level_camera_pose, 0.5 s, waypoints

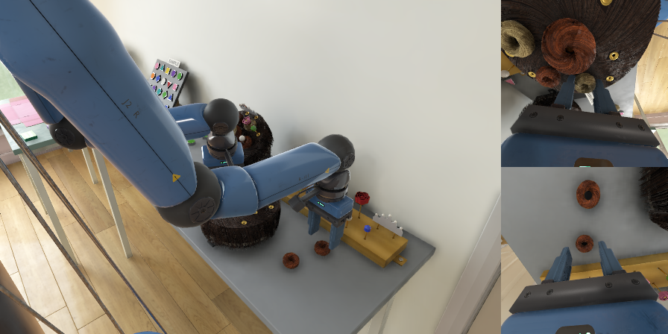R 160 568 579, 0 100 0, -64 0 77, 51. L -80 511 717, -5 96 27, -99 -1 -17, 36. Camera 620, -1 54 84, 100 2 0
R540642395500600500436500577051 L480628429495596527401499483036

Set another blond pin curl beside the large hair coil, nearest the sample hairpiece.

R540651395 L480628429495596527401500483031
